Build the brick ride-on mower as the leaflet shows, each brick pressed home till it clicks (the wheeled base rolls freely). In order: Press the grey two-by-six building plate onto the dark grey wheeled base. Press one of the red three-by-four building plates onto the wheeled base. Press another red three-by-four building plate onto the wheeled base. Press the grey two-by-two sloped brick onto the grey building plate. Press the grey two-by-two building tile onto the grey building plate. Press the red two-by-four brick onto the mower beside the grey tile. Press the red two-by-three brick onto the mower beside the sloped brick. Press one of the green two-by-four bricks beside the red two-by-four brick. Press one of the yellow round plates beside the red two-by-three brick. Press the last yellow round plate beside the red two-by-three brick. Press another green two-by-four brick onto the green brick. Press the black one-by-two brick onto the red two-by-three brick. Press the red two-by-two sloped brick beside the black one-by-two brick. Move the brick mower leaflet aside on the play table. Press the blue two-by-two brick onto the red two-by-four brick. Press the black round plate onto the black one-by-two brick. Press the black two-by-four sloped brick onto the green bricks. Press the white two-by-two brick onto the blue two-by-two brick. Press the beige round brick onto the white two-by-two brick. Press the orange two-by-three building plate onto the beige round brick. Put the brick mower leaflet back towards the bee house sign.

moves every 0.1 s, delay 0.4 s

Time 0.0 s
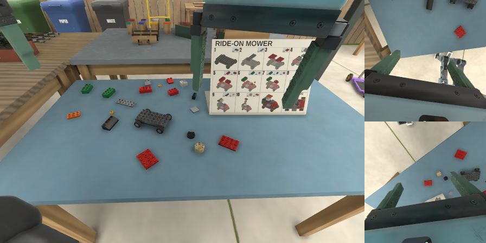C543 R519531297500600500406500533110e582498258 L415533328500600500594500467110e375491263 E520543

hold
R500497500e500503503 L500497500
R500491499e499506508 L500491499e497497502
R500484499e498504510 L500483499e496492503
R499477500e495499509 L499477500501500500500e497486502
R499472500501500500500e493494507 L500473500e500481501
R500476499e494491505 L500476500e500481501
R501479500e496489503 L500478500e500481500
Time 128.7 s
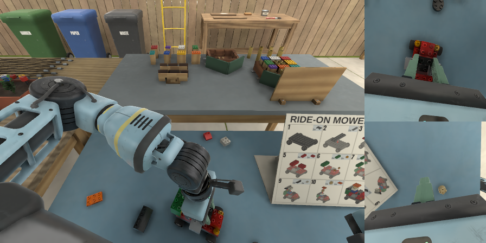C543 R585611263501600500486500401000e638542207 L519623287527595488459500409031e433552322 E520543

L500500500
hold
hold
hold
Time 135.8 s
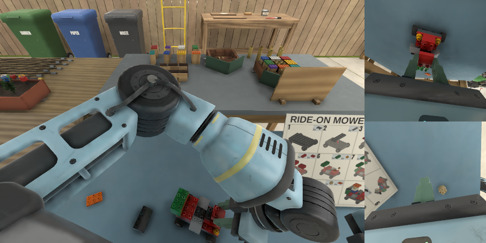C543 R585611262501600500486500401000e637542207 L524616285452585521460500408031e486541305 E520543

L499503501
hold
L500502500
L500502500
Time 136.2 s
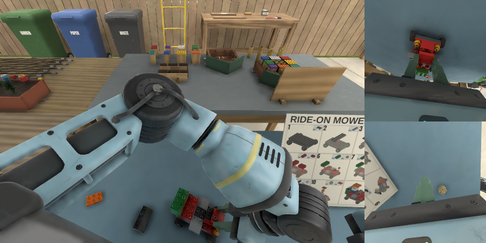C543 R585611262501600500486500401000e637542207 L524620285452585521460500408031e486543305 E520543

L500502500
hold
L500501501
L500501502
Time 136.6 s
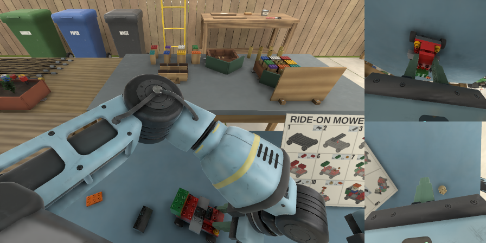C543 R585611262501600500486500401000e637542207 L524621285452585521460500408031e486544305 E520543

hold
L500501501
L500502500
L499502498
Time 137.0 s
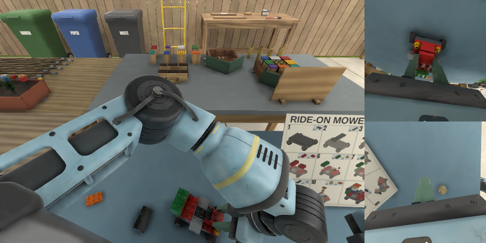C543 R585611262501600500486500401000e637542207 L524622285452585521460500408031e486544305 E520543

L499504499
L500507499
L500509499
L499509500
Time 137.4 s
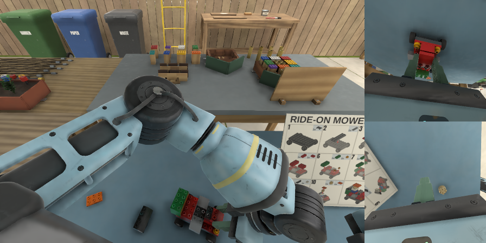C543 R585611262501600500486500401000e637542207 L523622285452585521460501408031e486545305 E520543

hold
L499508500
L499504500
L498501500
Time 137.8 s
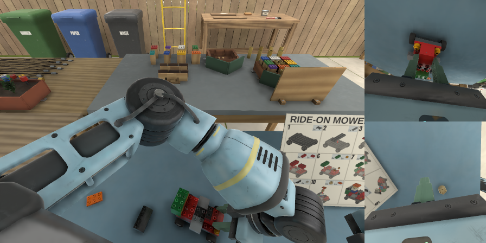C543 R585611263501600500486500401000e638542207 L524623285452585522460501408031e487545305 E520543

L498500500
hold
hold
L500500499500500500514
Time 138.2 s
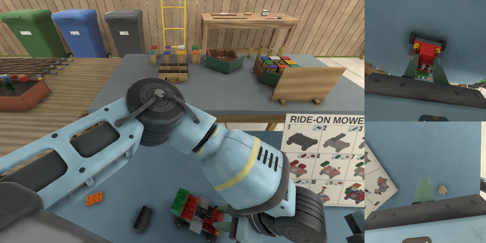C543 R585611262501600500486500401000e637542207 L524623285452585521460501408031e486545305 E520543

hold
hold
hold
R500499500 L500499500
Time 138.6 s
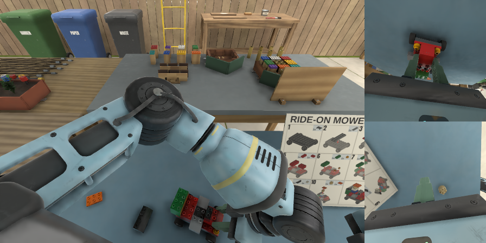C543 R585611262501600500486500401000e637542207 L523623285452585521460501408036e486545305 E520543

R500494500 L500492500e500492500
R500486500 L498483501e497485502
R500475500 L489474504499500498500
R499468500 L476471509497500495500
R499472501 L460481515496500492500
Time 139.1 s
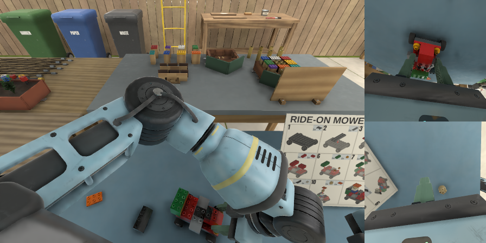C543 R585609262501600500486500401000e637542207 L523620285452585521460500408045e486544305 E520543

R499482501 L448495519495500490500
R500491500 L443501520495500489500e421491526
L443501520495500489500e418493517
L444501520495500489500e411498509
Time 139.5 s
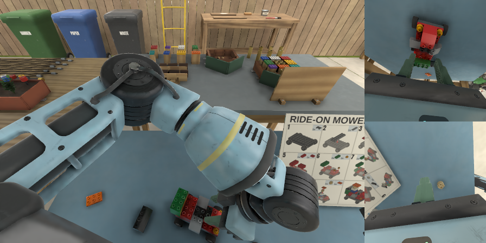C543 R585598263501600500486500401000e637538206 L513611289459589518460500408045e472536313 E520543

L444501520495500489500e408500498
L445500520495500489500
L446500519495500489500
L447502518495500489500
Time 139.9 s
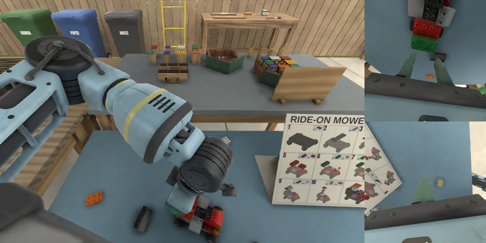C543 R585596262501600500486500401000e637538205 L489611297475596511460500409045e436533321 E520543

L451500518495499490500
L462500514497499493500
L476500509498500496500
L489500504499500498500
